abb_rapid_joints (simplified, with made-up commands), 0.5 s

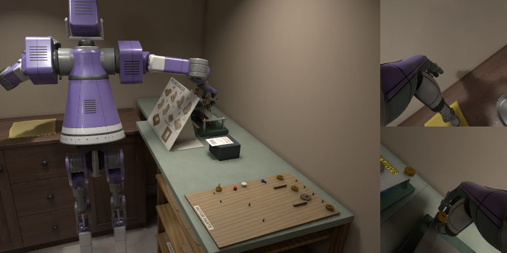R joints 109 111 -115 99 46 -61 81, 239 -669 109, -1 0 -100, 24 -97 0, 26, tips 14 26 124, 24 67 125, 6 67 125, -10 40 62. L joints 68 42 -41 116 44 -98 48, 495 175 245, 0 0 -100, -100 0 0, 96, tips 15 12 123, 21 -106 124, 4 -106 125, -13 -107 122. Torso joints 516. Base. Camera -1455 -59 725, 88 -26 -39, -27 -96 4
T_ROB_R: MoveAbsJ [109.2,111.3,-114.8,99.4,45.7,-61.1,81.4], v10, fine, tool0;
T_ROB_R: g_MoveTo 26.3;
T_ROB_R: Set_thumb [14.2,26.0,124.0];
T_ROB_R: Set_index [24.4,67.3,125.0];
T_ROB_R: Set_middle [6.0,67.4,124.8];
T_ROB_R: Set_ring [-9.8,40.4,62.4];
T_ROB_L: MoveAbsJ [67.9,42.5,-40.9,116.2,44.0,-98.1,47.6], v10, fine, tool0;
T_ROB_L: g_MoveTo 96.0;
T_ROB_L: Set_thumb [15.0,12.0,123.1];
T_ROB_L: Set_index [21.1,-105.7,124.2];
T_ROB_L: Set_middle [4.0,-106.2,125.3];
T_ROB_L: Set_ring [-12.5,-106.9,121.5];
Set_torso [515.9];
Set_base [0.0,0.0,0.0];

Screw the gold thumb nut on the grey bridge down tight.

T_ROB_R: MoveAbsJ [107.8,115.5,-113.6,98.2,51.5,-46.8,59.5], v40, fine, tool0;
T_ROB_R: g_MoveTo 19.1;
T_ROB_R: Set_thumb [15.5,30.6,123.6];
T_ROB_R: Set_index [23.7,64.0,125.0];
T_ROB_R: Set_middle [6.0,64.4,124.8];
T_ROB_R: Set_ring [-9.8,40.6,65.7];
T_ROB_L: MoveAbsJ [67.9,42.5,-40.9,116.2,44.0,-98.2,47.6], v10, fine, tool0;
Set_base [-0.1,0.1,0.0];
